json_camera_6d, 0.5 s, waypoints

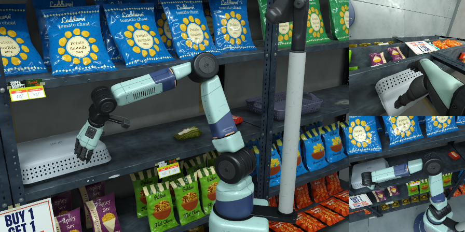R -304 115 1396, -13 33 93, -44 82 -35, 96, tips 15 -12 123, 21 106 124, 4 106 125, -13 107 122, -28 104 102. Camera 658, -2 -95 -30
{"arm": {"position": [-0.304, 0.115, 1.396], "rotation": [0.887, 0.460, -0.035, -0.441, 0.824, -0.355], "gripper": 0.096, "thumb": [0.015, -0.012, 0.123], "index": [0.021, 0.106, 0.124], "middle": [0.004, 0.106, 0.125], "ring": [-0.013, 0.107, 0.122], "little": [-0.028, 0.104, 0.102]}}

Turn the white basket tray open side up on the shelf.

{"arm": {"position": [-0.356, 0.152, 1.380], "rotation": [0.899, -0.014, 0.437, 0.043, 0.997, -0.057], "gripper": 0.096, "thumb": [0.015, -0.012, 0.123], "index": [0.021, 0.106, 0.124], "middle": [0.004, 0.106, 0.125], "ring": [-0.013, 0.107, 0.122], "little": [-0.028, 0.104, 0.102]}}
